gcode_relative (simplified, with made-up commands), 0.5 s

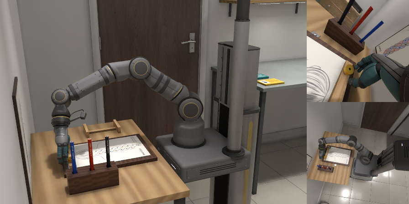R 576 68 45, -1 0 -100, 27 96 0, 30, tips 13 18 105, 18 61 106, 3 61 106. Base. Camera 639 1172 613, -32 -89 -32, -94 34 -1

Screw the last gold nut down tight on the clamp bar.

G91 G1 X-34.4 Y-2.9 Z-0.2 A0.0 B0.2 C2.5 S29.0
M100 (base) 0.0 -0.1 -0.1
